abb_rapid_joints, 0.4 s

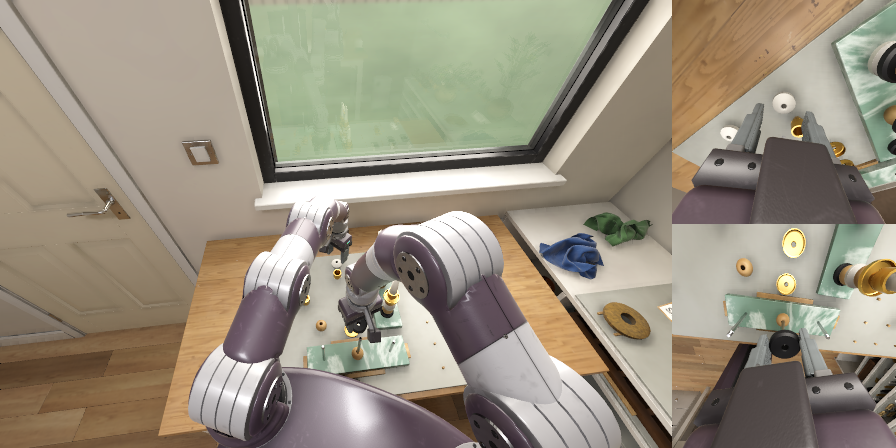R joints -45 28 27 103 0 23 2, 317 67 199, 0 -1 -100, 69 -72 0, 42. L joints 3 76 9 50 0 46 -24, 590 215 78, -1 -1 -100, -36 -93 1, 56. Torso joints 810. Base. Camera 19 28 905, 64 21 -74, 32 -95 0
T_ROB_R: MoveAbsJ [-45.0,27.7,26.5,102.7,-0.4,23.4,1.6], vmax, fine, tool0;
T_ROB_R: g_MoveTo 42.2;
T_ROB_L: MoveAbsJ [2.8,76.2,8.9,49.9,0.3,45.7,-24.1], vmax, fine, tool0;
T_ROB_L: g_MoveTo 56.1;
Set_torso [809.7];
Set_base [0.0,0.0,0.0];

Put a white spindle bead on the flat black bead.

T_ROB_R: MoveAbsJ [-45.9,28.2,26.5,102.2,-0.2,23.3,0.8], vmax, fine, tool0;
T_ROB_R: g_MoveTo 32.2;
T_ROB_L: MoveAbsJ [2.8,77.6,8.2,48.2,-0.2,46.3,-23.7], vmax, fine, tool0;
Set_base [-0.1,-0.1,0.0];
